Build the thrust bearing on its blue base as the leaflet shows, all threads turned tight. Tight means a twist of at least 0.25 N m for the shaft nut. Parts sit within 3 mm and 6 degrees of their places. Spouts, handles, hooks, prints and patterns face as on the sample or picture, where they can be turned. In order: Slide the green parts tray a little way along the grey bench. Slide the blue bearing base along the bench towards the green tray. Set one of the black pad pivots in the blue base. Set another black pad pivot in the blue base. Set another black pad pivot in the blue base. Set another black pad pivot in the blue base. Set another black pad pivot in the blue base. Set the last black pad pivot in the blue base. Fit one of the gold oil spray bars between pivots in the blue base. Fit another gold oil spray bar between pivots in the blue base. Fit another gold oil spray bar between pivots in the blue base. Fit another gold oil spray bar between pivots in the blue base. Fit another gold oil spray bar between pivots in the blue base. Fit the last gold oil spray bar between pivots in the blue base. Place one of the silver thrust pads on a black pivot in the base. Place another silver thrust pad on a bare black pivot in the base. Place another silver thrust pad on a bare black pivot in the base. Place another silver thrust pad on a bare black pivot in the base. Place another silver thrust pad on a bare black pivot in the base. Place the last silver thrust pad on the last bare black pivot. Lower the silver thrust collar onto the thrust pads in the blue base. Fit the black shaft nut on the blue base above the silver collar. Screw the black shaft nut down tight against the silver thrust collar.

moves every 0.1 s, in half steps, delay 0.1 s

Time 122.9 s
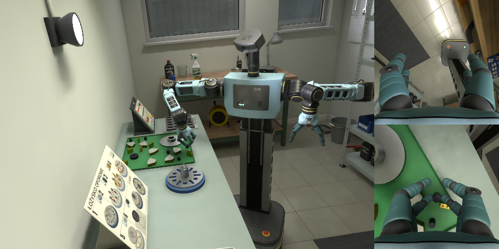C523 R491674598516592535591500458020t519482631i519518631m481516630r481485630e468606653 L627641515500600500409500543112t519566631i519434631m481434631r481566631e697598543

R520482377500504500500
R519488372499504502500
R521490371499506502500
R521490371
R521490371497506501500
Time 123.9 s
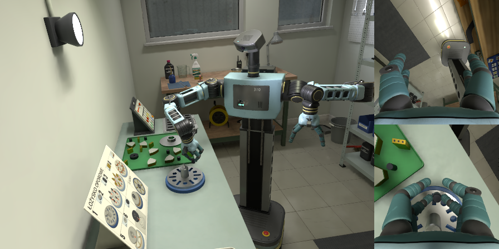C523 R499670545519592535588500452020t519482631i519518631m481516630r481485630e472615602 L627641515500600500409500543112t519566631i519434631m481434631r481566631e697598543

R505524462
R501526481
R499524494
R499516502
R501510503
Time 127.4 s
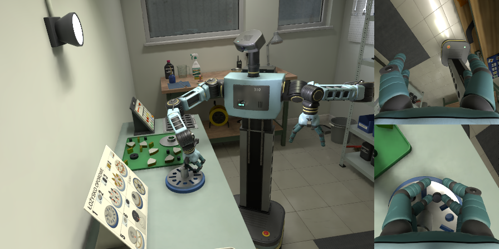C523 R499680538519592534587500451020t519482631i519518631m481517630r481485630e477619595 L627641515500600500409500543112t519566631i519434631m481434631r481566631e697598543

R498464506t500494500i500506500m500505500r500495500
R493452514i500505500m500506500r500493500
R478452538498500499500r500494501
R460464565497500501500
R443478589
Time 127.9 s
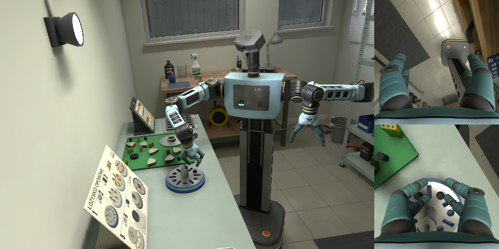C523 R497672541519592533587500451031t519476631i519524631m481523631r481478630e475616597 L627641515500600500409500543112t519566631i519434631m481434631r481566631e697598543

R430488605496498502500
R425496611
R425498616496498502500
R425500616498498503500
R426500617498498503500
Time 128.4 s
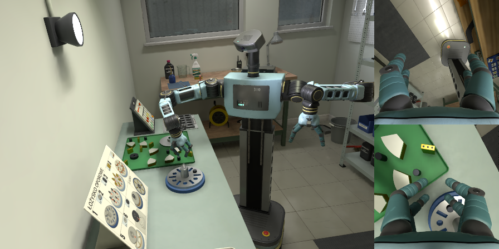C523 R482670563517594530588499452032t519476631i519524631m481524631r481477631e466613620 L627641515500600500409500543112t519566631i519434631m481434631r481566631e697598543

R425500616498496503500
R426500617496496502500
R425500616496498502500
R426500614496498502500
R426500614498498503500
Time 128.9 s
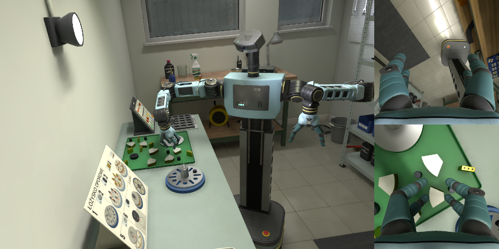C523 R466670588515595527589499454032t519476631i519524631m481524631r481477631e466607646 L627641515500600500409500543112t519566631i519434631m481434631r481566631e697598543

R426498614495498504500
R427498615495498504500
R427498615495498504500e539478573
R426500614e539484563
R427500612498498503500e537490555
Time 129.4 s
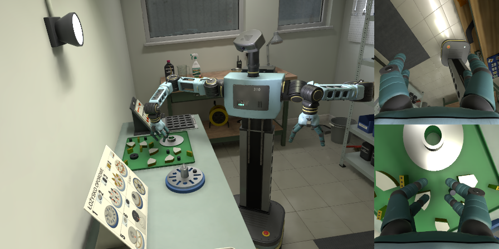C523 R449670613512597523589499455032t519476631i519524631m481524631r481477631e474601666 L627641515500600500409500543112t519566631i519434631m481434631r481566631e697598543

R427500612497498505500
R427500612497496505500
R427500615497496505500
R428500613498498503500
R434502602496498502500
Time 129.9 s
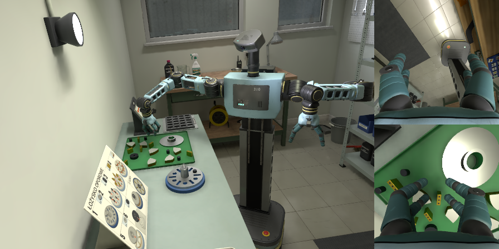C523 R433670637510597520590500457032t519476631i519524631m481524631r481477631e481598676 L627641515500600500409500543112t519566631i519434631m481434631r481566631e697598543

R442506591
R453514572498498503500
R464520555
R479524534
R490524518e497514498
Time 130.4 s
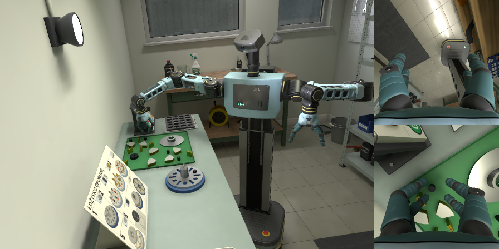C523 R421673654509598518591499457032t519476631i519524631m481524631r481477631e482597677 L627641515500600500409500543112t519566631i519434631m481434631r481566631e697598543

R498522506e498512499
R500516500e497510498
Re498498496
R503504499
hold
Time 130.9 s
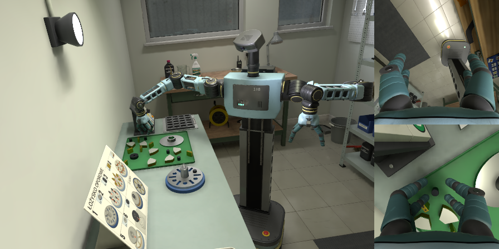C523 R420677656509598518591500458032t519476631i519524631m481524631r481477631e482599676 L627641515500600500409500543112t519566631i519434631m481434631r481566631e697598543

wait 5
R503498499
hold
hold
hold
R498510503
R495522504
R495532504
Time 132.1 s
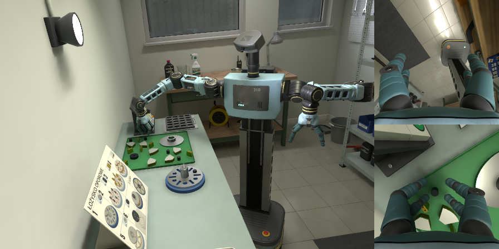C523 R420678655508598518591500458032t519476631i519524631m481524631r481477631e481599676 L627641515500600500409500543112t519566631i519434631m481434631r481566631e697598543

R499532502
R501526503
R502518501
hold
hold
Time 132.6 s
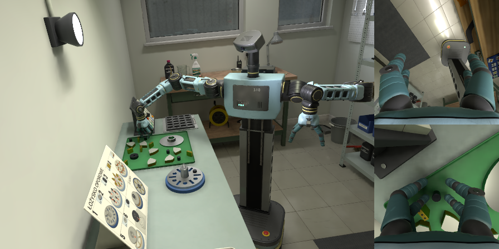C523 R420684656509598518591500458032t519476631i519524631m481524631r481477631e479600673 L627641515500600500409500543112t519566631i519434631m481434631r481566631e697599543

hold
Rt500506500i500494500m500492501r500508500
Rm500489498r500512498
Rm500488498r500512498
Rm500488497r500512497
Rm500487496r500513495
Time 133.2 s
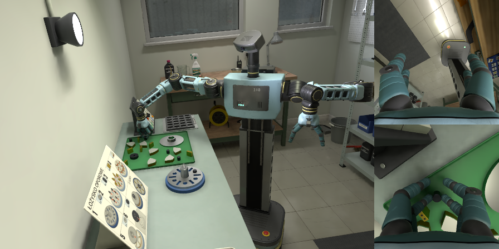C523 R420685656509598518591500458021t519482631i519519631m481517630r481484630e479600673 L627641515500600500409500543112t519566631i519434631m481434631r481566631e697598543

Rm500487495r500514494
hold
hold
hold
R502492501
R502484501
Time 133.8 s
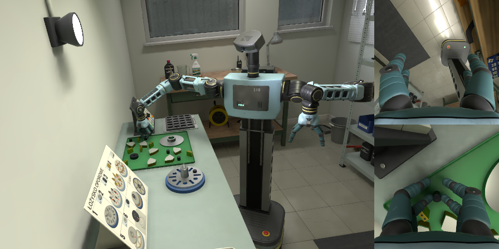C523 R420685656509598518591500458020t519482631i519518631m481516630r481485630e479600673 L627641515500600500409500543112t519566631i519434631m481434631r481566631e697598543

R503468502
R505456496500498500500
R514448476499494502500
R525450449500488500500e512494514
R541462416500482500500e504500505
